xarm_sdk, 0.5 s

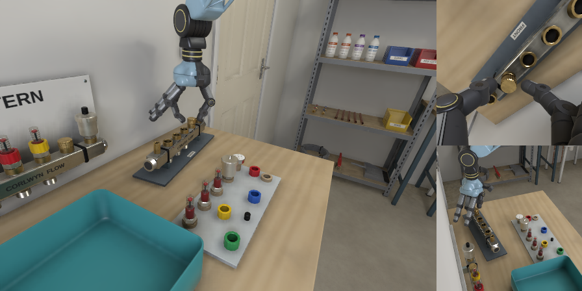R 875 -163 109, 0 -1 -100, 59 81 -1, 37, tips 0 -31 176, 30 124 158, 0 29 178, -30 122 160. Camera 383 385 378, 50 -74 -45, -80 -59 7
arm.set_servo_cartesian([875.3, -163.5, 109.3, -179.7, 0.5, 143.9])
arm.set_gripper_position(208)
arm.move_thumb(0.0, -31.3, 175.9)
arm.move_index(30.3, 124.1, 157.6)
arm.move_middle(0.0, 29.3, 178.1)
arm.move_ring(-30.3, 121.8, 159.6)

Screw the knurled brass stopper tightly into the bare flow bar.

arm.set_servo_cartesian([875.9, -163.8, 106.6, -179.5, 0.1, 199.7])
arm.set_gripper_position(206)
arm.move_thumb(0.0, -31.4, 176.0)
arm.move_index(30.3, 124.7, 157.0)
arm.move_middle(0.0, 29.1, 178.1)
arm.move_ring(-30.3, 126.1, 155.3)
